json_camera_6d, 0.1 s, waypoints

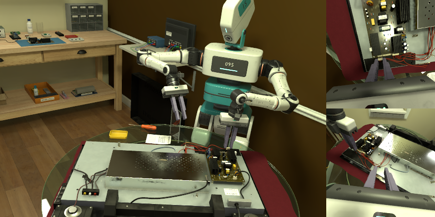R 91 45 1529, 21 95 -25, -92 11 -37, 27. L 321 182 1501, -10 91 41, -100 -9 -4, 17. Base. Camera 888, 6 -91 -42
{"right": {"position": [0.091, 0.045, 1.529], "rotation": [0.325, -0.306, -0.895, -0.922, 0.107, -0.371], "gripper": 0.027}, "left": {"position": [0.321, 0.182, 1.501], "rotation": [0.003, 0.409, -0.912, -0.995, -0.088, -0.043], "gripper": 0.017}, "base": [0.000, 0.000, 0.000]}

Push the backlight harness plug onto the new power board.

{"right": {"position": [0.091, 0.045, 1.529], "rotation": [0.321, -0.303, -0.897, -0.924, 0.108, -0.367], "gripper": 0.027}, "left": {"position": [0.321, 0.190, 1.500], "rotation": [0.016, 0.390, -0.921, -0.996, -0.077, -0.050], "gripper": 0.000}, "base": [0.000, 0.000, 0.000]}
